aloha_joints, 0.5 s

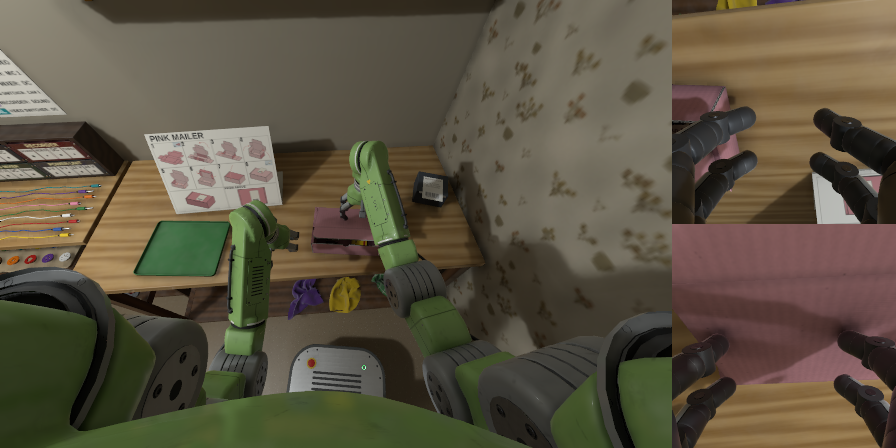R joints -19 8 53 50 127 137 57, 559 -41 140, 6 0 -100, 0 100 0, 76, tips 18 -46 147, 18 46 147, -18 46 146, -18 -46 147. L joints 0 -24 36 113 128 136 41, 436 198 131, 31 1 -95, -3 100 0, 40, tips 19 28 147, 18 -28 147, -18 -28 147, -18 28 147. Torso joints 748. Base. Camera 104 6 781, 54 4 -84, 7 -100 0
[-0.008, -0.415, 0.632, 1.969, 2.242, 2.372, 0.710, 0.32, 0.019, 0.028, 0.147, 0.018, -0.028, 0.147, -0.018, -0.028, 0.147, -0.018, 0.028, 0.147, -0.326, 0.139, 0.918, 0.881, 2.217, 2.390, 0.989, 0.61, 0.018, -0.046, 0.147, 0.018, 0.046, 0.147, -0.018, 0.046, 0.146, -0.018, -0.046, 0.147, 0.748, 0.000, 0.000, 0.000]

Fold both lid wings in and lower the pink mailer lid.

[-0.067, -0.465, 0.730, 1.903, 2.087, 2.556, 0.631, 0.32, 0.019, 0.028, 0.147, 0.018, -0.028, 0.146, -0.018, -0.029, 0.147, -0.018, 0.029, 0.147, -0.325, 0.140, 0.916, 0.881, 2.220, 2.388, 0.990, 0.60, 0.018, -0.046, 0.146, 0.018, 0.046, 0.147, -0.018, 0.047, 0.146, -0.018, -0.046, 0.146, 0.748, 0.000, 0.000, 0.000]
